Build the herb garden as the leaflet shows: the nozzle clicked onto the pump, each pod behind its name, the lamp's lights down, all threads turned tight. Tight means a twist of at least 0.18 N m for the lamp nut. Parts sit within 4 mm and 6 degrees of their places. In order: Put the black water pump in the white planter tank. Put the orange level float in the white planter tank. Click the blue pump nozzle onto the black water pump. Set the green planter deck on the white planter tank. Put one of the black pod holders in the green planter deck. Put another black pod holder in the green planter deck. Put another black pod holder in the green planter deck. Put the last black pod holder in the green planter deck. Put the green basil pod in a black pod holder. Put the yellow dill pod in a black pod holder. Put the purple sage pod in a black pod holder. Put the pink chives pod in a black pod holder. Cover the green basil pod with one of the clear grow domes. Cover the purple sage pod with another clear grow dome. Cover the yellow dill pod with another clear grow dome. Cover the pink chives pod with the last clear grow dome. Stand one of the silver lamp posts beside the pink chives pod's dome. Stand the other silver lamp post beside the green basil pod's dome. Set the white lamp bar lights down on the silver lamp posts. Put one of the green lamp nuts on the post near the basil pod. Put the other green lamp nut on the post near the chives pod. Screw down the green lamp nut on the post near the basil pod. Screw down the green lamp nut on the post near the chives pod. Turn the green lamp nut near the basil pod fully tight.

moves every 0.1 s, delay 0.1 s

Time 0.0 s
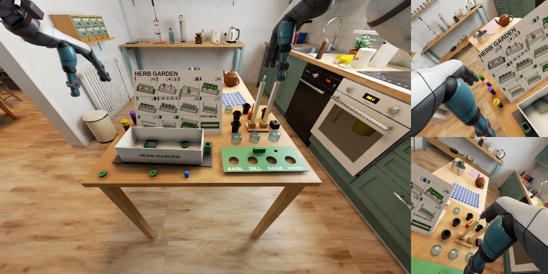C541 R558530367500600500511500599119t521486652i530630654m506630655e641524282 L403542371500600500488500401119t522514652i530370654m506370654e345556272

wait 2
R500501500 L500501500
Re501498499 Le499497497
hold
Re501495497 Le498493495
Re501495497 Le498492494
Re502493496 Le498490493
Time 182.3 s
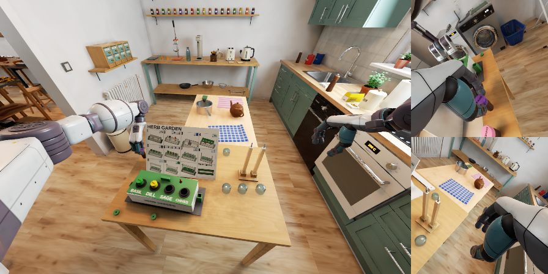C541 R619593344500600500493500600045t521525653i534590655m509591655e674542215 L403647394499600501491499600021t521465653i534424655m509423654e377565317

L509467459499505499500t501492498e464476475
L518472457499506499500e471476478
L526475458499506499500e478485481
L531479459498507500500e485492485
L534483460498508500500e490489492
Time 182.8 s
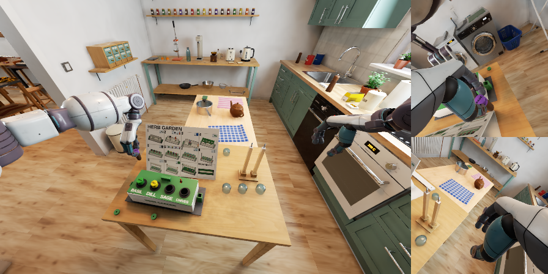C541 R619593344500600500493500600045t521525653i534590655m509591655e674542216 L410632376499600502500498600021t521464653i534424655m509423654e364557307

L536484462498508499500e494484496
L539486462498507499500e498489499
L541487464499506499500e502494502
L542492464499506499500e505499506
L543494466499505499500e508501509
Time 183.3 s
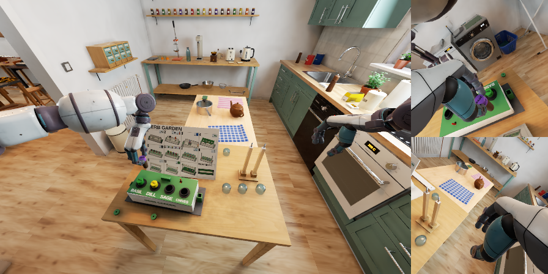C541 R619593344500600500493500600045t521525653i534590655m509591655e674542216 L429623355499600502513498599021t521464653i534424655m509423654e362551305

L545497467e512503512
L546498468e515503514
L543505470t503493499i499506498e517506515
L539514474
L528519482
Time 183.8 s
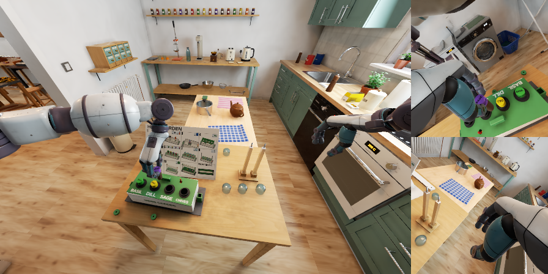C541 R618593344500600500493500600045t521525653i534590655m509591655e674542216 L452622338499600502518498598021t521465653i534424655m509423654e367552311

L515522491
L505517498
L501509500t501494499i499505499m500501500
hold
L500500499
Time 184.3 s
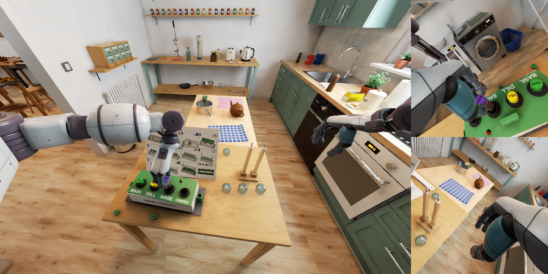C541 R619593344500600500493500600045t521525653i534590655m509591655e674542215 L460630333500600501518499598021t522465653i534424655m509423654e372557314

hold
hold
L500507500
L499514499
L499519499
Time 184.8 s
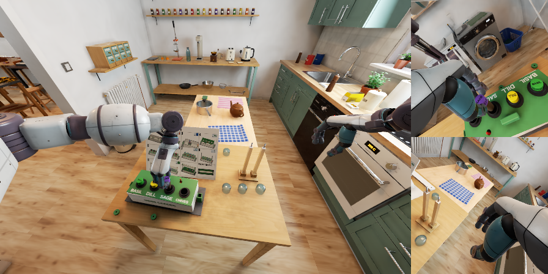C541 R619593344500600500493500600045t521525653i534590655m509591655e674542215 L460632333500600501517499598021t522465654i534424655m509423655e372559314

L500520500e503505501
L500521500
L500522500
L500521499
L500516500
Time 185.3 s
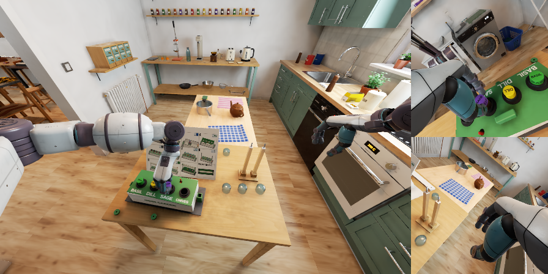C541 R619594344500600500493500600045t521525653i534590655m509591655e674542216 L460643333500600501517499598021t522465654i534424655m509423655e373562314

L500509500
Lm500500499
hold
L500501500t501493498m500501499
Li499506498
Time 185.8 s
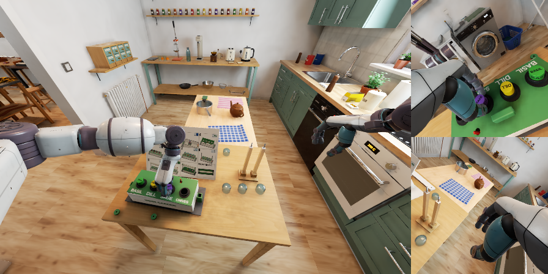C541 R619594344500600500493500600045t521525653i534590655m509591655e674542216 L460647333500600501518499598021t522465653i534424655m509423654e373564314

Lt501494499i499505499
Lt500498500i500501500m500501500
Lt500501500i500499500m500499500
hold
Lt500501500i500499500m500498500
Li500499500m500498500
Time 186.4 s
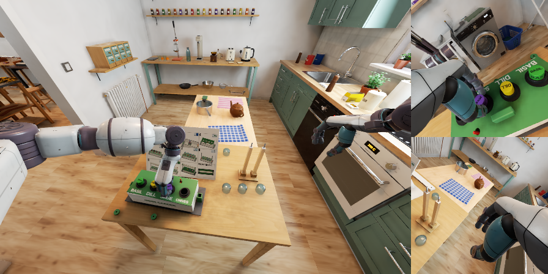C541 R619594344500600500493500600045t521525653i534590655m509591655e674542216 L460647333500600501518499598025t521467653i534423655m509421654e373564314

Lt501503500i500496500m500496500
Lt501506500i500492500m500493500
Lt500505500i500491500
Lt500502500m500496501
hold
Lt500499500
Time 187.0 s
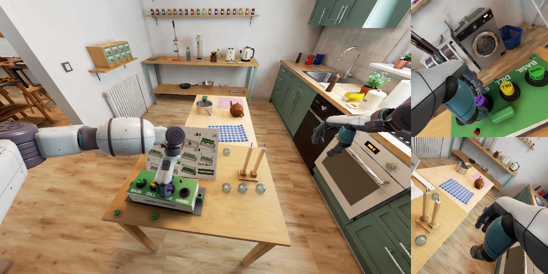C541 R619594344500600500493500600045t521525653i534590655m509591655e674542216 L460647333500600501518499598038t522472653i534414655m509414654e373564314

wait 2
L500498500
L500490500
L500479500
L500465500500496500500e494483499
L499456500500492500500e491480496
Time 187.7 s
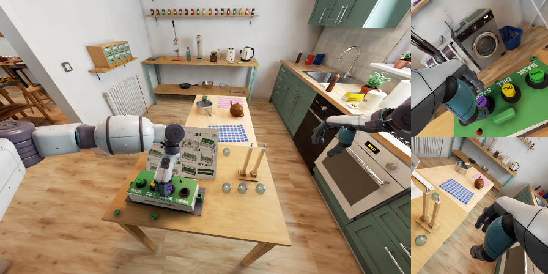C541 R619594344500600500493500600045t521525653i534590655m509591655e674542215 L460643333500600501518499598038t522471653i534413655m509413655e373563314

L499453500500489500500e490480494
L499456501499488500500e490482493
L496468503499489500500
L492480507499490500500
L483488515500488500500
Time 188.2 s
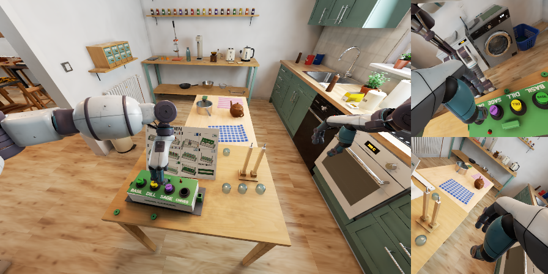C541 R619593344500600500493500600045t521525653i534590655m509591655e674542216 L459619334500600501498499600038t522471653i534413655m509413655e366552310

L474491522500486500500
L468493527500484500500
L466494528500482500500e484493483
L467495528500481500500
L469495528500482500500
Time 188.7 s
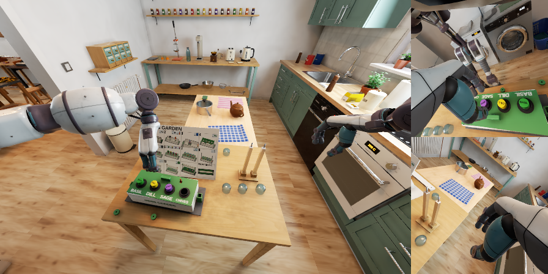C541 R619593344500600500493500600045t521525653i534590655m509591655e674542215 L446615345500600501472499596038t522471653i534413655m509413655e359550302

L470495528500482500500
L471496527501481501500
L471497526501481501500
L472496526501482500500e493495491
L472497526500482500500e494495492
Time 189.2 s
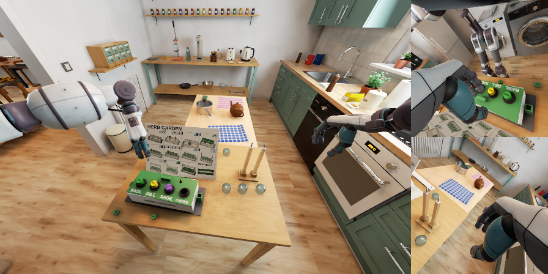C541 R619593344500600500493500600045t521525653i534590655m509591655e674542215 L428612361499600500438499579038t522471653i534413655m509413655e353549295

L473497526500482500500e495497493
L474498525501482500500
L474497525501482501500
L474498525501481501500
L474498526501481500500
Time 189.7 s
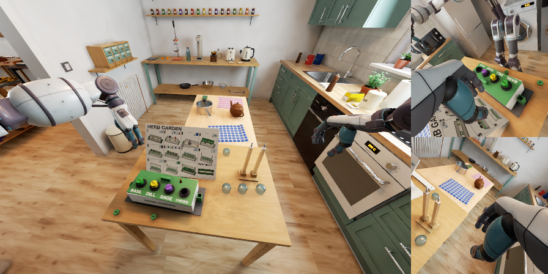C541 R619593344500600500493500600045t521525653i534590655m509591655e674542215 L414611374499600500416499554038t522471653i534413655m509413655e351548292

L474498526501482500500
L475498527501482500500e500497500
L476499527501482501500e501496502
L476499527501481501500
L476501527501481500500
